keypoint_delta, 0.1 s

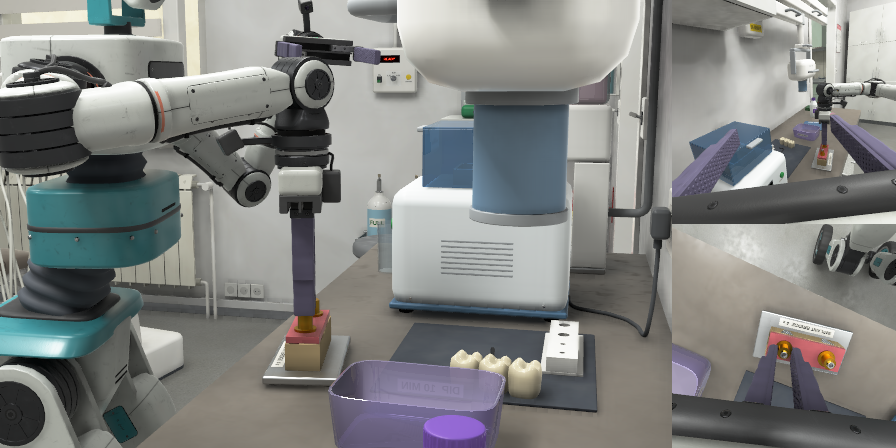R -40 274 1024, 0 100 0, 1 0 100, 19. L 2 -26 1537, 28 7 -96, -96 -7 -28, 128. Base. Camera 1203, 0 17 99, 100 1 0

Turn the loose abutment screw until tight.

R500500500500500519500500481 L500500500 B500500500
